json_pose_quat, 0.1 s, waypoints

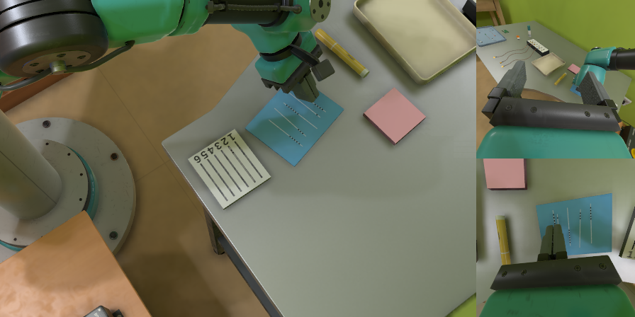R 695 93 44, 49 -26 -83, -46 -89 0, 0. L 509 274 304, 99 -1 -13, -1 -100 -4, 94. Camera 678 -373 935, -8 34 -94, 98 19 -1
{"right": {"position": [0.695, 0.093, 0.044], "rotation": [0.068, 0.929, -0.229, 0.282], "gripper": 0.000}, "left": {"position": [0.509, 0.274, 0.304], "rotation": [0.011, -0.753, 0.018, -0.658], "gripper": 0.094}}

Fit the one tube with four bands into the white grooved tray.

{"right": {"position": [0.647, 0.026, 0.053], "rotation": [0.077, 0.921, -0.258, 0.280]}}
